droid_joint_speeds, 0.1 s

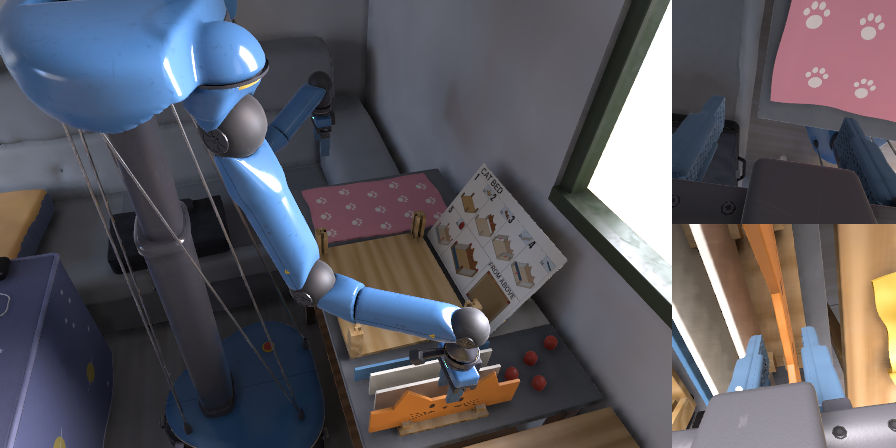R joints 37 15 83 0 -99 -35, 441 -485 128, -1 0 -100, -3 -100 0, 30. L joints 35 4 112 0 -115 -35, 378 427 202, 0 0 -100, 0 -100 0, 94. Torso joints 778. Base. Camera 68 -931 1082, 19 72 -67, 97 -26 0

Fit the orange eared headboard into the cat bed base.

[0.00, 0.00, -0.01, 0.00, 0.01, 0.00, 0.68, 0.00, 0.00, 0.00, 0.00, 0.00, 0.00, 0.00, 0.000, 0.000, 0.000, 0.00]
